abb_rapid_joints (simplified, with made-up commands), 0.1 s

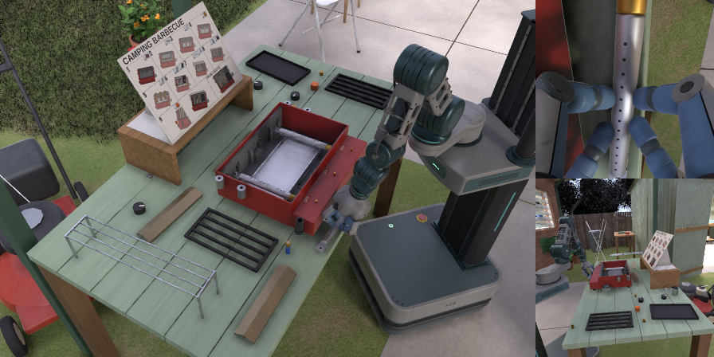R joints -23 -5 31 137 14 8 -62, 492 131 20, 17 -17 -97, 4 98 -17, 23, tips 0 -24 154, 22 0 155, 0 18 152, -27 0 152. Torso joints 585. Base. Camera 951 958 1167, -19 -67 -72, -96 28 -1
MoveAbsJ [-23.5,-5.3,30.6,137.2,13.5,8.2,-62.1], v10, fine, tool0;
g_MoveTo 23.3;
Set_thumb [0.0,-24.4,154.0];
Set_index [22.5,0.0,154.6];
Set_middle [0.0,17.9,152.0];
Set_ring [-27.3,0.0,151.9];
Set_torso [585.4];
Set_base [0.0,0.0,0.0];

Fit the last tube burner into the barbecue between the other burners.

MoveAbsJ [-23.2,-5.5,24.2,138.1,13.6,13.9,-63.5], v300, fine, tool0;
g_MoveTo 8.5;
Set_thumb [0.0,-7.9,145.4];
Set_index [-4.5,-2.0,137.6];
Set_middle [1.0,0.9,142.0];
Set_ring [-14.3,-2.0,145.9];
Set_base [0.1,0.0,0.0];
